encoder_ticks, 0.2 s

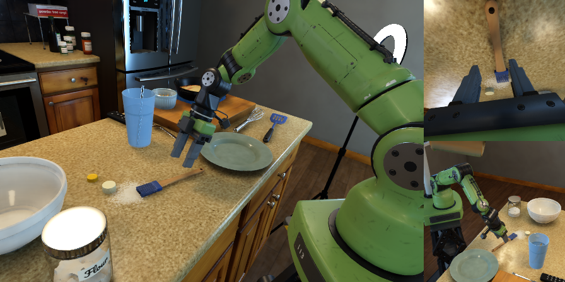R joints 69 56 0 90 -28 34 -81, 298 -368 63, 35 19 -92, -49 87 0, 48. Torso joints 340. Camera 380 218 443, -23 -85 -47, -97 19 13
2828,2684,2050,3068,1726,2438,1122,48,340

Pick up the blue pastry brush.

2825,2687,2049,3072,1728,2428,1120,48,340
